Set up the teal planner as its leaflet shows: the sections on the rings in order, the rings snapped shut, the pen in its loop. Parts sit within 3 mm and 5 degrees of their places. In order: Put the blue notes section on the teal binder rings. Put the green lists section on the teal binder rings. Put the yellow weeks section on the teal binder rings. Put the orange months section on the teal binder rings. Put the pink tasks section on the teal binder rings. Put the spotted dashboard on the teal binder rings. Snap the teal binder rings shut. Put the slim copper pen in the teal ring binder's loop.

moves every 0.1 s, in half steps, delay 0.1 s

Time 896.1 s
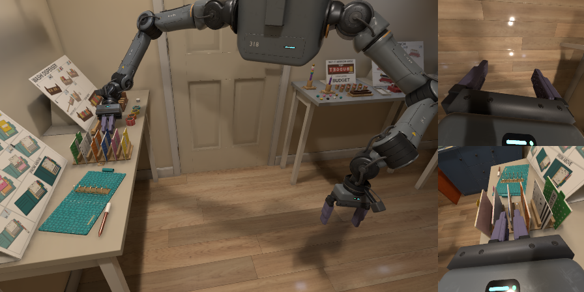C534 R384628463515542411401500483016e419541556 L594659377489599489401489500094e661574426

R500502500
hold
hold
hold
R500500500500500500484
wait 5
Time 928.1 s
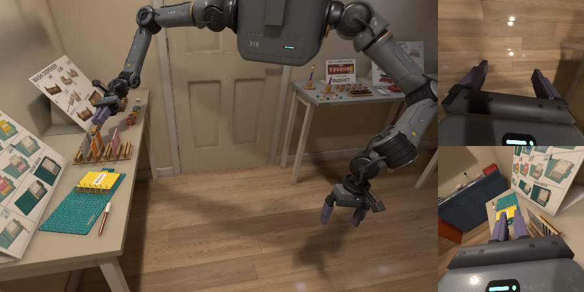C534 R381612455494526404403520512016e419535557 L594659377489599489401489500094e661574426

R478518523516472518500
R481524520515472519500
R486534517515472519500
R490540513515476517500
R496546507509486508500
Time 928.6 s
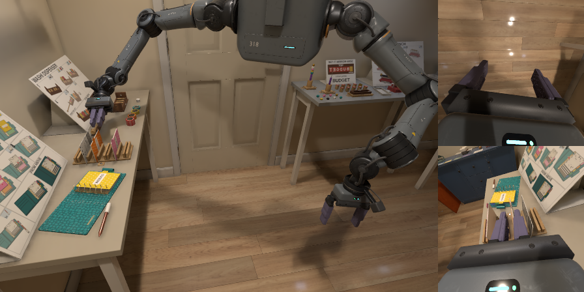C534 R376619461513540409401502487016e419538557 L594659377489599489401489500094e661574426

R499548501
R500542500
R500528500
R500516500
hold
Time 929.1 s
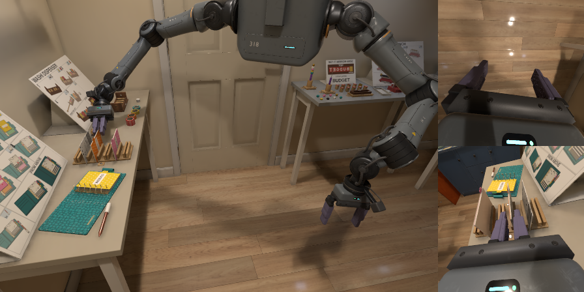C534 R375629461516542411402500483016e421548555 L594659377489599489401489500094e661574426

hold
hold
R500500500500500500484
hold
hold
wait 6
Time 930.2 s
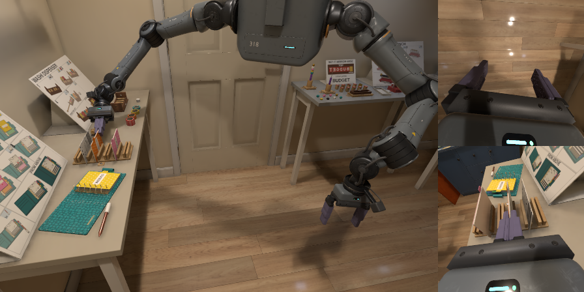C534 R375630461516542411401500483003e421549555 L594659377489599489401489500094e661574426

hold
R500494500
R500484500
R500472500
R500458500
R501452499497506497500
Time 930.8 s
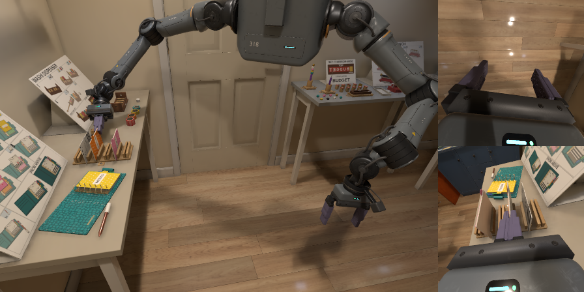C534 R375626461515542411401500483002e420546555 L594659377489599489401489500094e661574426

R503454491490516490500
R507460484485522483500
R511464480483526481500
R512468476483528481500
R512474473483528481500
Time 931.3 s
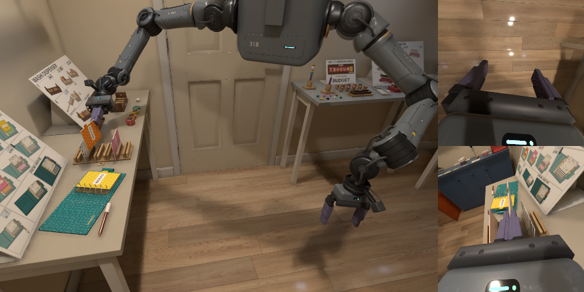C534 R376614458505533406401510498002e419536557 L594659377489599489401489500094e661574426

R515478470483528481500
R518482467483528481500
R519486466483528481500
R520490464483528481500
R522494463483528481500
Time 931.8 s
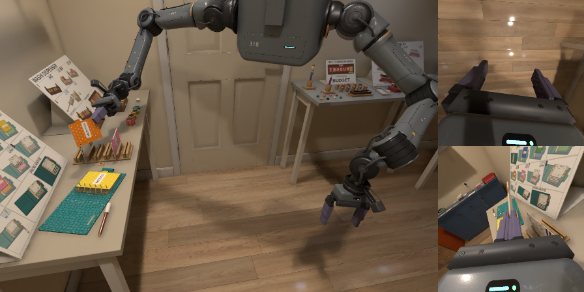C534 R381609450484518403407530521002e420538558 L594659377489599489401489500094e661574426

R522498463484528482500
R525500463484528482500
R526502461483528481500
R524508460483528481500
R524510460483528481500
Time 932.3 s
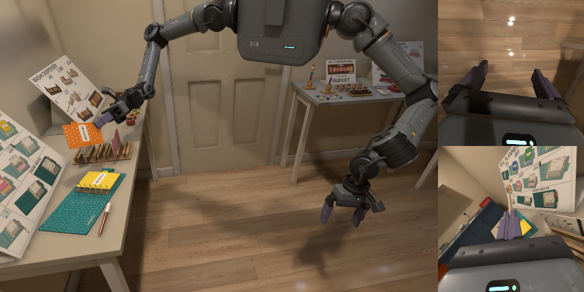C534 R387608439460508409423551538002e425554560 L594659377489599489401489500094e661574426

R525512463484528482500
R525516463484528482500
R525518463483528481500
R523520464483528481500
R522522466483528481500
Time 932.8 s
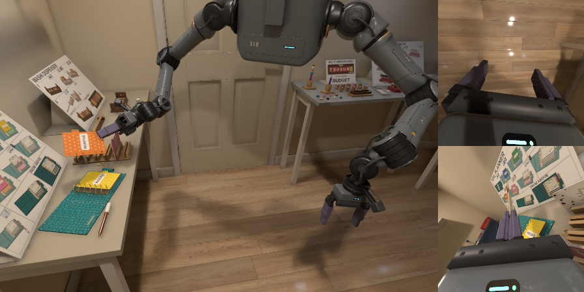C534 R394612429438504422446570546002e438580552 L594659377489599489401489500094e661574426

R522524468483528481500
R522526468484528482500
R520528470484528482500
R519528474483528481500
R518528476483528481500
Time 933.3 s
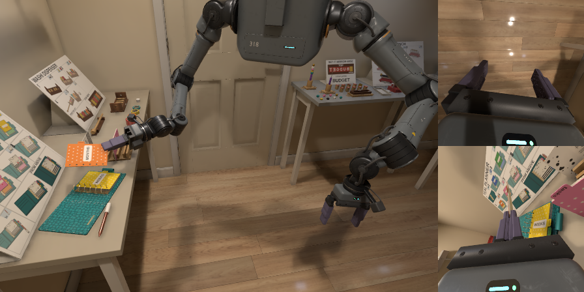C534 R399619420420505440472585545002e456599534 L594659377489599489401489500094e661574426

R515530478484528479500
R514530483484528479500
R512530487484528482500
R508530491485526483500
R506528494490520488500
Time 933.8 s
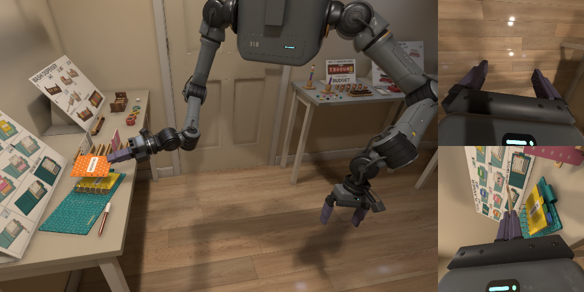C534 R404627414409514462500594534002e472606514 L594659377489599489401489500094e661574426

R504524498496510493500
R501518501
R497510503
hold
hold
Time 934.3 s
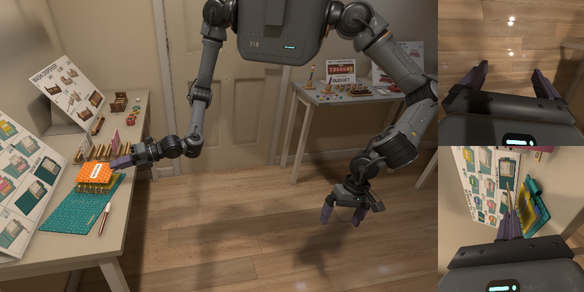C534 R405633414406518469509595529002e477607506 L594659377489599489401489500094e661574426

R501500499
hold
hold
hold
R500502500
R500506500
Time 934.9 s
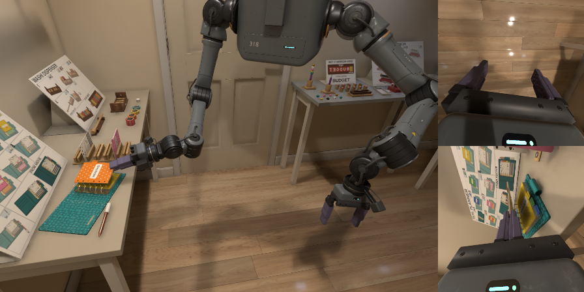C534 R405633414407518469509595529002e477607506 L594659377489599489401489500094e661574426

R500508500501498501500
R500508500503498500500
R499512501504500498500
R499512499507500498500
hold
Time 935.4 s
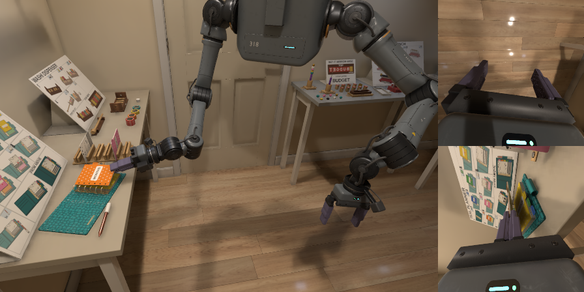C534 R404636414407519469509595531002e477607506 L594659377489599489401489500094e661574426

R500502500
hold
hold
R500500500500500500514
hold
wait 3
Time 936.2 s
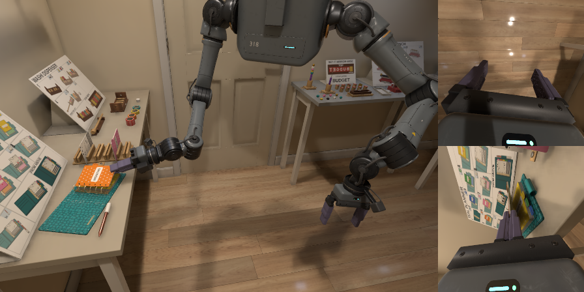C534 R404636414407519469509594533007e477606506 L594659377489599489401489500094e661574426

hold
R506500503
R514498505
R527496509
R538494512
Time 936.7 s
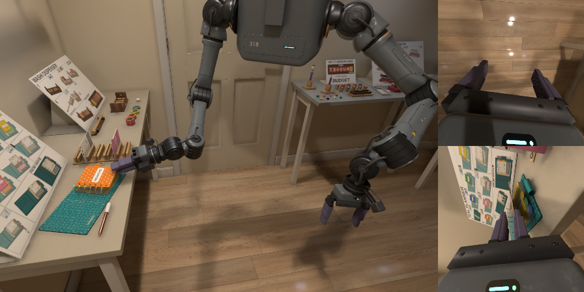C534 R406636414407519469509594533016e478607507 L594659377489599489401489500094e661574426

R539492515504496504500
R532488516509486511500
R520484519513478515500
R515482522515474517500
R509480522515472519500
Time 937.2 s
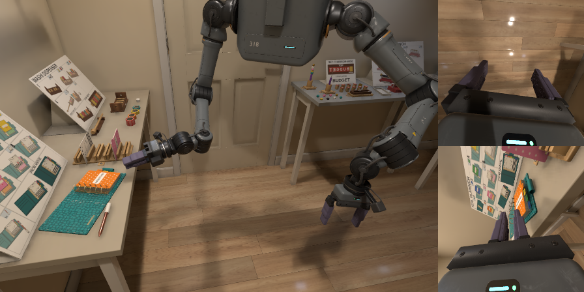C534 R415633419410515459497591540016e478608517 L594659377489599489401489500094e661574426

R505480524516470521500
R498478526517470519500e433472577
R492476528516472518500e427462574
R489476531515472519500
R488478533515470519500
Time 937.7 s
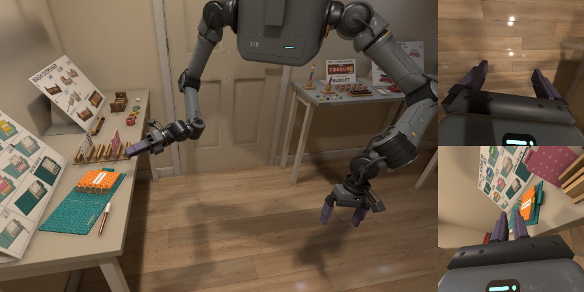C534 R415627426422507438468581549016e462602538 L594659377489599489401489500094e661574426

R485478533516470518500
R482476533517470519500
R481476534516470521500
R481476534515472519500
R478478534516472518500
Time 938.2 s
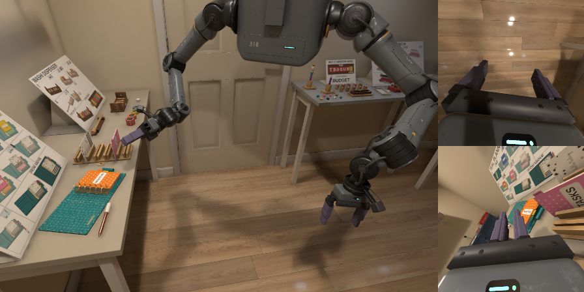C534 R411620436441506419441565548016e442584555 L594659377489599489401489500094e661574426

R477480536516472518500
R477480536516470518500
R477482536516470518500
R475484535515472519500
R475486535515472519500
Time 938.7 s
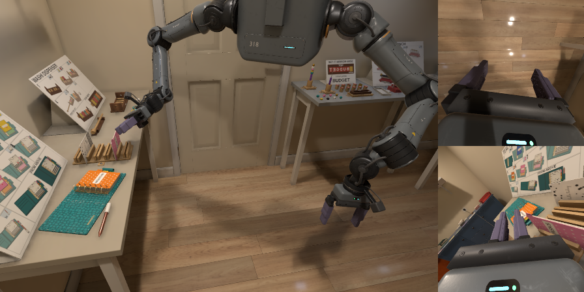C534 R405615446464511407419546537016e427556562 L594659377489599489401489500094e661574426

R475490535516472518500
R475492535517472519500
R477496533517472519500
R480500533516472518500
R482502530515470519500
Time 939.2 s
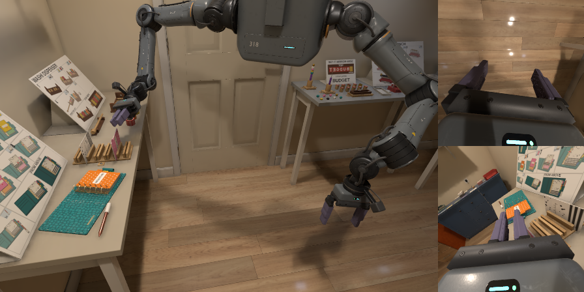C534 R398613455487522403405525518016e419534558 L594659377489599489401489500094e661574426

R482508527515470519500
R484514526516472518500
R486520523517472519500
R489526520516472518500
R492532514515476517500
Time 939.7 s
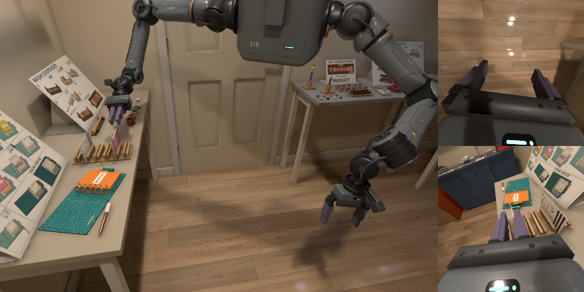C534 R394616463509536407400506493016e417526554 L594659377489599489401489500094e661574426

R496540510510484512500
R499548504504492504500
R501546501
R501534501
R497520500
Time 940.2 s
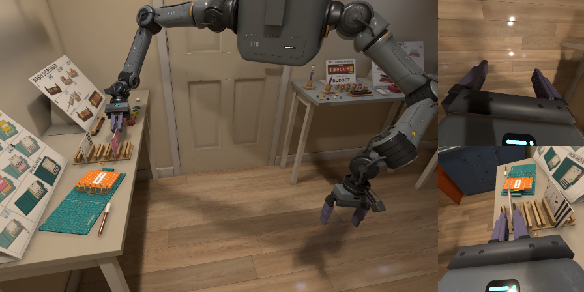C534 R393628465516542411402500483016e419535558 L594659377489599489401489500094e661574426

R499510499
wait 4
R500500500500500500484
hold
hold
hold
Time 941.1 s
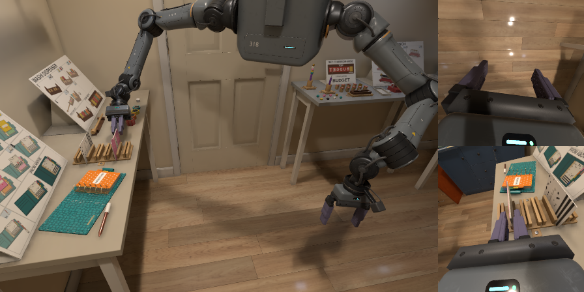C534 R393630465516542411401500483016e420538559 L594659377489599489401489500094e661574426

hold
hold
R500494500
R500484500
R500472500
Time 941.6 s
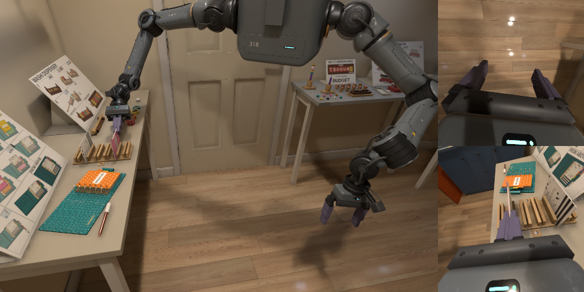C534 R393629464515542411401500483002e420538558 L594659377489599489401489500094e661574426

R500458500
R501452496497504497500
R501456490490514490500
R502464486485522483500
R504470479484526482500
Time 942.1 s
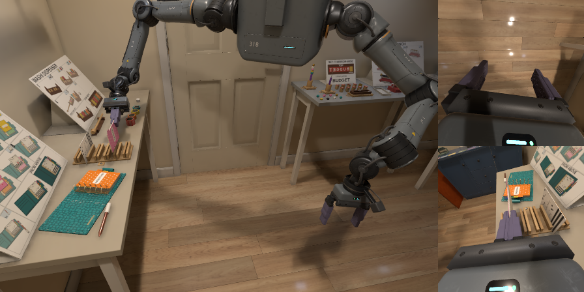C534 R393619463512539409401503488002e417527555 L594659377489599489401489500094e661574426

R504474473481528482500
R504480470481528482500
R506486467483528481500
R506490464483528481500
R508494463483528481500
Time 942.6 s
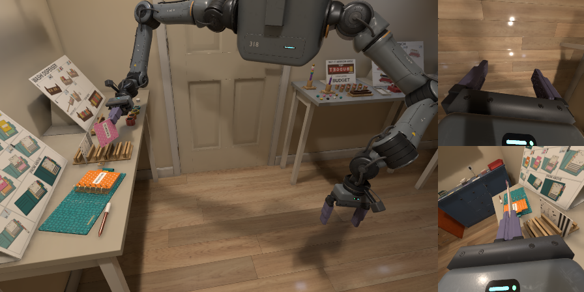C534 R394612456493523403403521512002e418531557 L594659377489599489401489500094e661574426

R509496462483528481500
R509500462484528482500
R508502460484528482500
R509506459483528481500
R510508460483528481500
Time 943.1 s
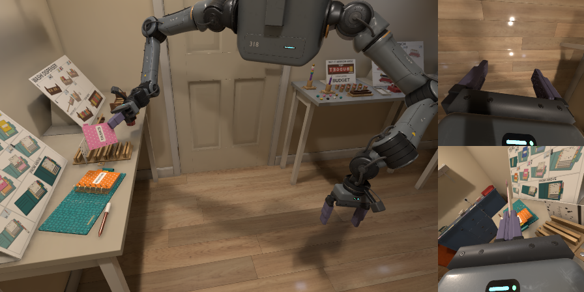C534 R396612445470511405415541532002e423548560 L594659377489599489401489500094e661574426

R510510460483528481500
R509510459483528481500
R510512457483528483500
R512514459483528483500
R510516460483528481500
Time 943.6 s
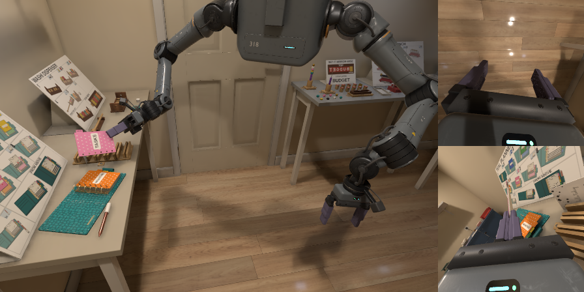C534 R399615434447503415434562543002e435574557 L594659377489599489401489500094e661574426

R509516462483528481500
R509518464483528481500
R510520466483528481500
R509522467483528481500
R509522467484528482500
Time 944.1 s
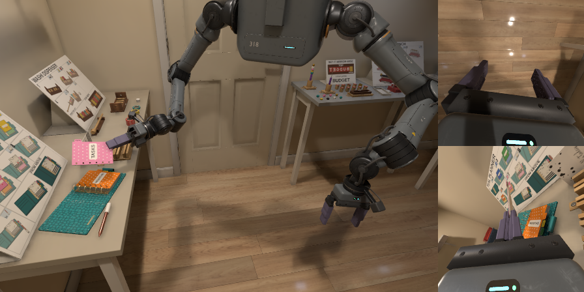C534 R401620424427502432460579546002e451595541 L594659377489599489401489500094e661574426

R509522470484528482500
R508522474483528481500
R508524477483528481500
R505526480483528481500
R504526484484528482500
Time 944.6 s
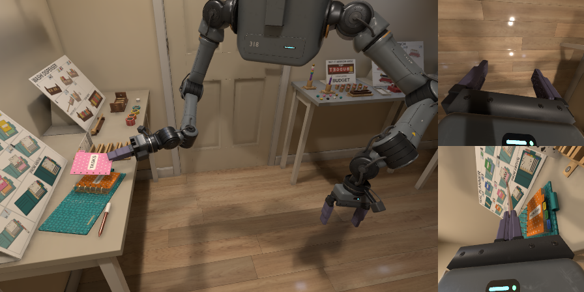C534 R404626416412507453487591539002e468606520 L594659377489599489401489500094e661574426

R505526489485524483500
R504524493490518488500
R501522499
R499516501499502499500
R500510503
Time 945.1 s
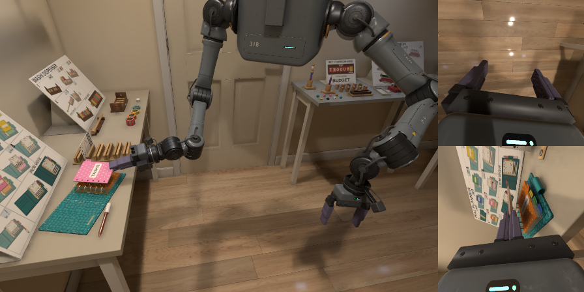C534 R405633413406514469505596529002e478606505 L594659376489599489401489500094e661574426

R500504500
hold
hold
hold
R499502501
R499504504503498500500
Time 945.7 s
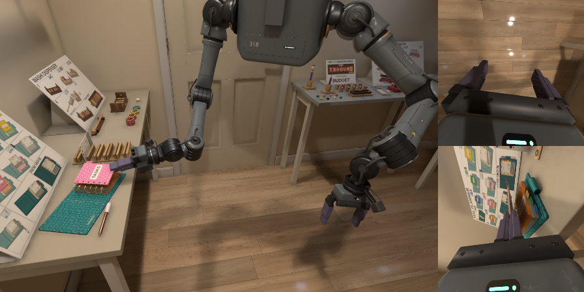C534 R405634413406514469505596529002e478606505 L594659377489599489401489500094e661574426

R500506503
R500508500503500500500
R500508497506500500500
R500506497507500498500
hold
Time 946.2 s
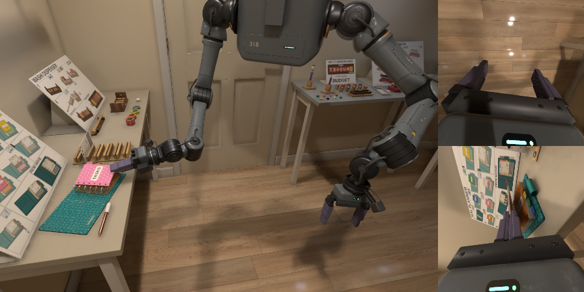C534 R404636413406516469505595532002e478606505 L594659377489599489401489500094e661574426

hold
hold
R500500500500500500514
hold
hold
hold
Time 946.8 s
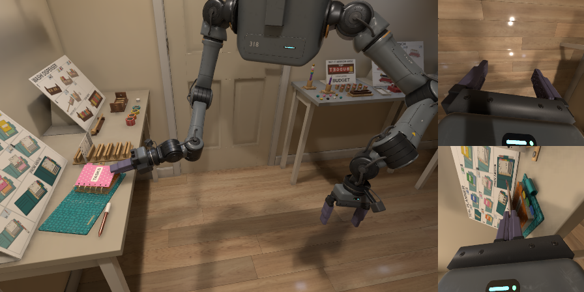C534 R404636413406517469506594534010e478606505 L594659377489599489401489500094e661574426

hold
hold
R506498503
R514498505
R527498509
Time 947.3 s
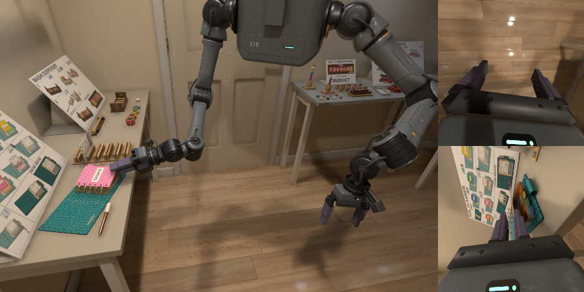C534 R405636414406517469506594534016e478607505 L594659377489599489401489500094e661574426

R538498512
R537492513503496503500
R529488516507486510500
R515486519513480515500
R505484521516474518500
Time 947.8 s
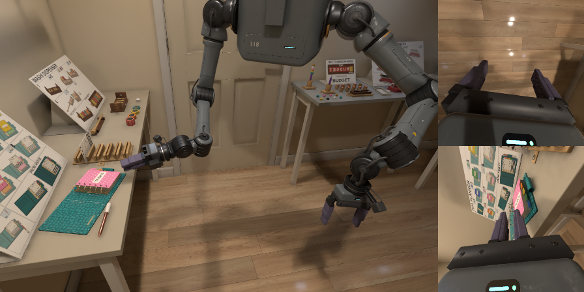C534 R414634417408514463499593538016e480608512 L594659376489599489401489500094e661574426

R496480521516472518500
R489478523516470518500
R484478523517470519500
R478478526516472521500
R474476528515472519500
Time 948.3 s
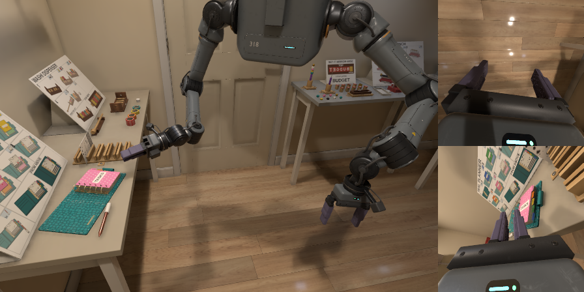C534 R412629424419506442472583548016e465604533 L594659377489599489401489500094e661574426

R470476529516470518500
R465476531516470518500
R463476531516470518500
R460476531516472518500
R460476531517472519500
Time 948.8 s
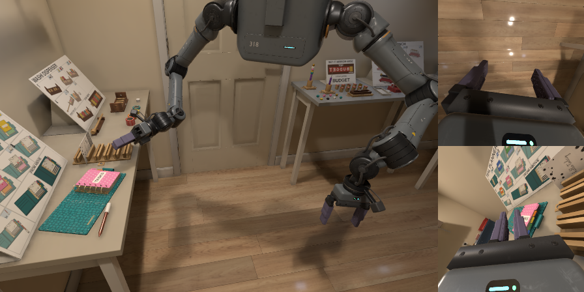C534 R403622432437504422445568548016e445588551 L594659377489599489401489500094e661574426

R458478532517470519500
R456480532516470518500
R454480534516472518500
R454482534516472518500
R456484532516472518500
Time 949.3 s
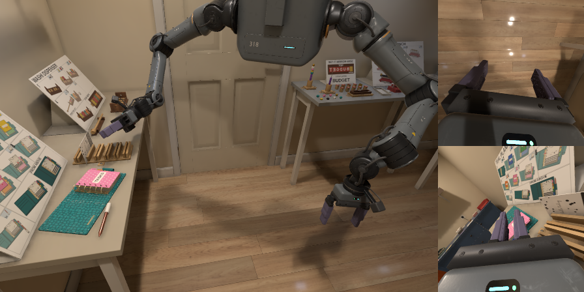C534 R391616441460508409422549539016e429563559 L594659377489599489401489500094e661574426

R456486532517472519500
R456490532517472519500
R457492531516472518500
R460494531517472517500
R461498529517472519500
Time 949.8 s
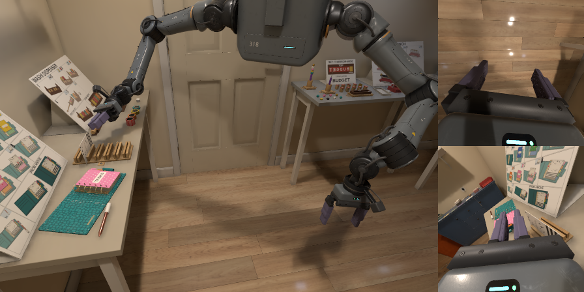C534 R378613450483518403407528522016e421545559 L594659377489599489401489500094e661574426

R462502528517470519500
R468506525516470518500
R469512523516472518500
R474522522517472519500
R479528519516474518500
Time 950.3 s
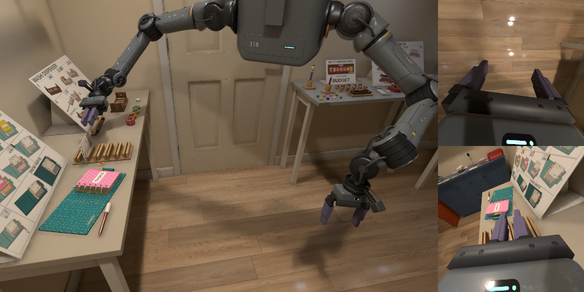C534 R369615457505533406400509497016e420542556 L594659377489599489401489500094e661574426

R483532515514478514500
R492538509510484510500
R497546503506492506500
R501548501
R501536499
